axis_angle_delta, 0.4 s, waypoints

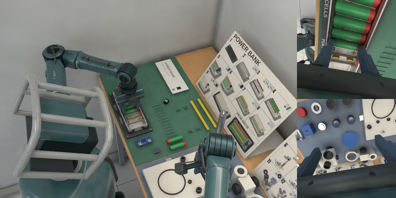R 376 -179 270, 0 0 -100, 0 100 0, 110. L 321 344 40, 1 0 -100, 100 0 1, 49. Base. Camera 85 -511 1125, 23 61 -76, 93 -36 -1

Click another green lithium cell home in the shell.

right position: 0.1 0.1 0.0; rotation: -0.74 0.67 -0.02 0.1
left position: 1.0 -1.7 1.3; rotation: 0.74 0.65 -0.17 0.2
base: -0.1 0.0 0.0
